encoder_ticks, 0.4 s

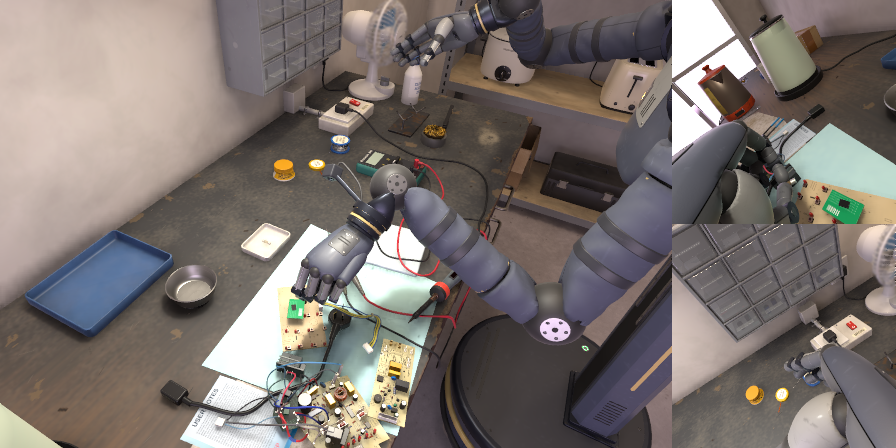R joints 61 27 -54 123 27 -95 132, 554 -20 1066, 43 70 -58, 75 -63 -20, 96, tips 15 -12 123, 21 106 124, 4 106 125, -13 107 122, -28 104 102. L joints 12 17 3 105 -35 -95 69, 504 466 835, 18 27 -95, -14 -95 -29, 0, tips 18 -37 106, 19 -52 108, 7 -44 68, -10 -42 60, -22 -40 55. Torso joints 664. Camera 269 852 1383, 34 -68 -65, -88 -48 4
2746,2350,1434,3447,2358,963,3547,96,15,-12,123,21,106,124,4,106,125,-13,107,122,-28,104,102,2186,2239,2083,3247,1655,967,2831,0,18,-37,106,19,-52,108,7,-44,68,-10,-42,60,-22,-40,55,664

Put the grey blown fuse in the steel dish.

2746,2351,1434,3446,2358,965,3547,96,15,-12,123,21,106,124,4,106,125,-13,107,122,-28,104,102,2277,2303,2025,3071,1725,1169,2785,0,18,-41,104,20,-47,105,7,-45,65,-10,-42,58,-22,-41,52,664
